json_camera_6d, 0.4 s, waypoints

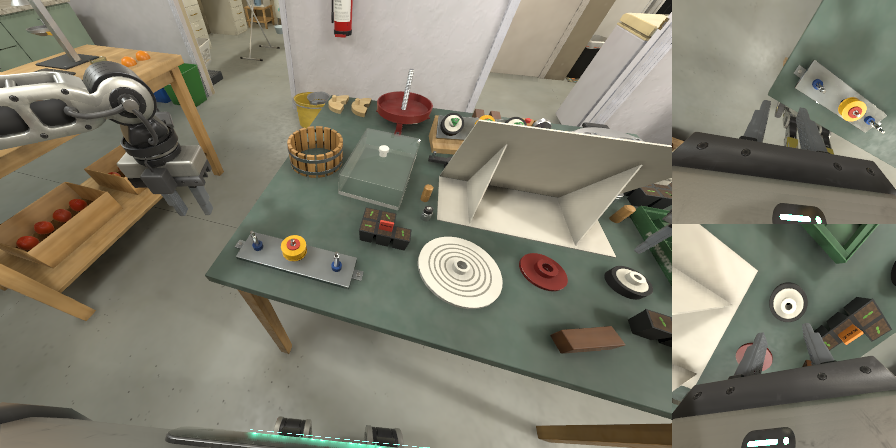R 625 65 472, -1 64 77, 55 65 -53, 50. L -271 -31 472, 0 64 77, 100 -4 3, 38. Base. Camera 515, 0 -64 -77
{"right": {"position": [0.625, 0.065, 0.472], "rotation": [0.836, -0.418, 0.355, 0.548, 0.645, -0.532], "gripper": 0.050}, "left": {"position": [-0.271, -0.031, 0.472], "rotation": [-0.048, -0.770, 0.636, 0.999, -0.036, 0.032], "gripper": 0.038}, "base": [0.000, 0.000, 0.000]}

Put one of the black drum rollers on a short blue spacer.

{"right": {"position": [0.648, 0.085, 0.494], "rotation": [0.855, -0.399, 0.331, 0.519, 0.656, -0.548], "gripper": 0.050}, "left": {"position": [-0.270, -0.031, 0.472], "rotation": [-0.049, -0.767, 0.639, 0.999, -0.039, 0.029], "gripper": 0.038}, "base": [0.000, 0.000, 0.000]}
